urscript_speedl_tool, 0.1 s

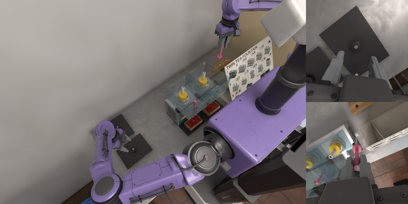R 284 600 707, 0 100 1, 95 0 32, 15. L -262 891 305, 27 96 -4, -16 0 -99, 52. Base. Camera 1004, -11 83 54, 99 13 0

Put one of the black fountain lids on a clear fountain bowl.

speedl(in_tool([-0.227, -0.162, -0.002, -0.02, 0.01, -0.31]), a=5) # right
rq_move(226) # right
speedl(in_tool([0.000, 0.000, 0.000, 0.00, 0.00, 0.00]), a=5) # left
rq_move(115) # left
set_base([0.000, 0.000, 0.00])
